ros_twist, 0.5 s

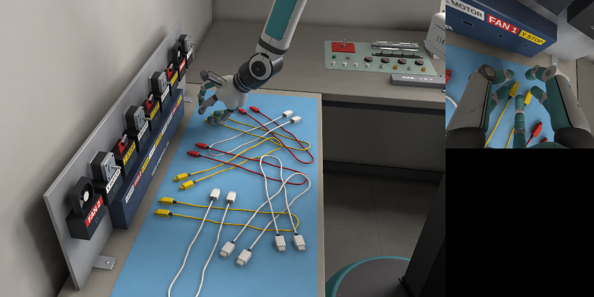R 622 -356 54, 55 -43 -72, -76 -61 -21, 41, tips 0 -29 147, 27 -9 147, 17 23 147, -17 23 147, -27 -9 147. Camera 723 708 688, -10 -80 -59, -99 14 -1

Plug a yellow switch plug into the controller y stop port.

twist: {linear: {x: -0.010, y: -0.011, z: -0.040}, angular: {x: 0.00, y: 0.00, z: 0.03}}
gripper: {position: 0.041}
thumb: {thumb_x: 0.000, thumb_y: 0.000, thumb_z: 0.000}
index: {index_x: 0.000, index_y: 0.000, index_z: 0.000}
middle: {middle_x: 0.000, middle_y: 0.000, middle_z: 0.000}
ring: {ring_x: 0.000, ring_y: 0.000, ring_z: 0.000}
little: {little_x: 0.000, little_y: 0.000, little_z: 0.000}
